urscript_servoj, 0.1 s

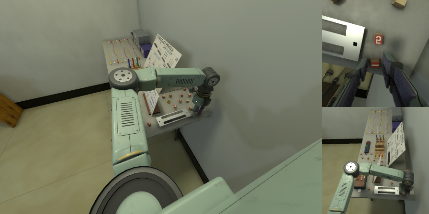R joints 2 99 95 101 82 83 -115, 539 -405 808, 0 0 -100, 22 -97 0, 30. Torso joints 618. Base. Camera 228 -32 1345, 61 -27 -75, -41 -91 0
servoj([0.0354, 1.7353, 1.6636, 1.7640, 1.4251, 1.4475, -2.0075])
rq_move(191)
set_torso([0.618])
set_base([0.000, 0.000, 0.0000])

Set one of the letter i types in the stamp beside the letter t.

servoj([0.0355, 1.7352, 1.6636, 1.7632, 1.4254, 1.4472, -2.0069])
rq_move(255)
